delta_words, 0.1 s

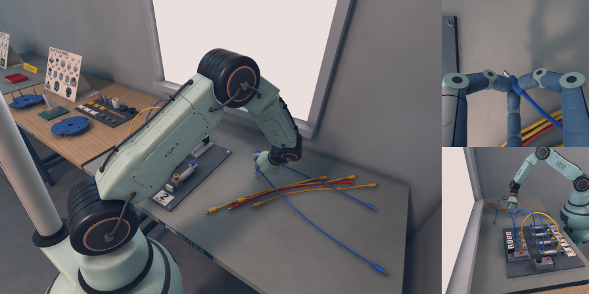R 147 652 695, -26 85 46, 42 53 -74, 11, tips 0 -14 129, 13 5 131, -12 4 131. Base. Camera 693, 0 60 80, 100 1 0

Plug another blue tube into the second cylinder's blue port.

R right 0 close 11t500500500i490497493m511498493 B500500500
